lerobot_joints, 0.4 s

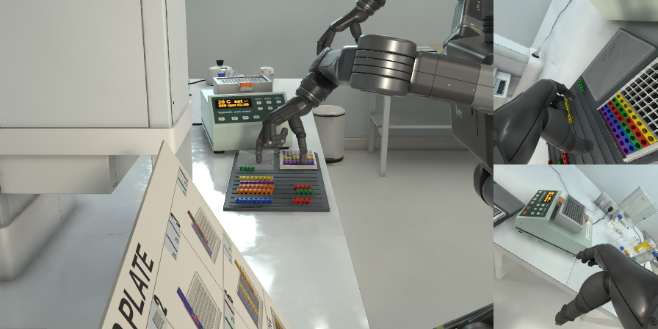R joints 41 131 -8 130 117 -56 31, 344 -342 1059, 0 0 -100, 100 0 0, 96, tips 15 -12 123, 21 106 124, 4 106 125, -13 107 122, -28 104 102. L joints 114 22 -102 107 62 -91 79, 521 76 896, 1 29 -96, -100 2 -1, 55, tips 15 1 124, 15 -94 125, 6 -44 74, -10 -40 66, -22 -40 59. Torso joints 186. Base. Camera 538 1297 1280, 5 -95 -31, -100 -4 -1
{"right_j1.pos": 41.4, "right_j2.pos": 130.9, "right_j3.pos": -7.5, "right_j4.pos": 130.4, "right_j5.pos": 117.3, "right_j6.pos": -55.9, "right_j7.pos": 30.9, "right_grip.pos": 100, "right_thumb_x.pos": 15.0, "right_thumb_y.pos": -12.0, "right_thumb_z.pos": 123.1, "right_index_x.pos": 21.1, "right_index_y.pos": 105.6, "right_index_z.pos": 124.2, "right_middle_x.pos": 4.0, "right_middle_y.pos": 106.3, "right_middle_z.pos": 125.3, "right_ring_x.pos": -12.5, "right_ring_y.pos": 106.7, "right_ring_z.pos": 121.6, "right_little_x.pos": -28.1, "right_little_y.pos": 104.4, "right_little_z.pos": 102.2, "left_j1.pos": 114.4, "left_j2.pos": 22.3, "left_j3.pos": -102.2, "left_j4.pos": 107.4, "left_j5.pos": 62.3, "left_j6.pos": -90.6, "left_j7.pos": 79.4, "left_grip.pos": 57, "left_thumb_x.pos": 14.7, "left_thumb_y.pos": 1.1, "left_thumb_z.pos": 124.2, "left_index_x.pos": 15.1, "left_index_y.pos": -94.1, "left_index_z.pos": 125.1, "left_middle_x.pos": 6.1, "left_middle_y.pos": -43.5, "left_middle_z.pos": 74.1, "left_ring_x.pos": -9.5, "left_ring_y.pos": -40.0, "left_ring_z.pos": 65.8, "left_little_x.pos": -21.6, "left_little_y.pos": -39.6, "left_little_z.pos": 59.0, "t1.pos": 185.6, "forward.pos": 0.0, "left.pos": 0.0, "turn_left.pos": 0.0}

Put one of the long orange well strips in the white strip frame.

{"right_j1.pos": 41.5, "right_j2.pos": 130.8, "right_j3.pos": -7.7, "right_j4.pos": 130.3, "right_j5.pos": 117.3, "right_j6.pos": -56.0, "right_j7.pos": 30.7, "right_grip.pos": 100, "right_thumb_x.pos": 14.9, "right_thumb_y.pos": -12.0, "right_thumb_z.pos": 123.1, "right_index_x.pos": 21.1, "right_index_y.pos": 105.6, "right_index_z.pos": 124.3, "right_middle_x.pos": 3.9, "right_middle_y.pos": 106.3, "right_middle_z.pos": 125.3, "right_ring_x.pos": -12.6, "right_ring_y.pos": 106.7, "right_ring_z.pos": 121.6, "right_little_x.pos": -28.2, "right_little_y.pos": 104.3, "right_little_z.pos": 102.2, "left_j1.pos": 110.8, "left_j2.pos": 41.9, "left_j3.pos": -98.8, "left_j4.pos": 106.6, "left_j5.pos": 62.3, "left_j6.pos": -74.2, "left_j7.pos": 68.1, "left_grip.pos": 58, "left_thumb_x.pos": 14.7, "left_thumb_y.pos": 1.4, "left_thumb_z.pos": 124.2, "left_index_x.pos": 15.2, "left_index_y.pos": -94.1, "left_index_z.pos": 125.1, "left_middle_x.pos": 6.1, "left_middle_y.pos": -43.6, "left_middle_z.pos": 73.6, "left_ring_x.pos": -9.6, "left_ring_y.pos": -39.9, "left_ring_z.pos": 65.7, "left_little_x.pos": -21.5, "left_little_y.pos": -39.6, "left_little_z.pos": 59.0, "t1.pos": 185.4, "forward.pos": 0.0, "left.pos": 0.0, "turn_left.pos": 0.0}
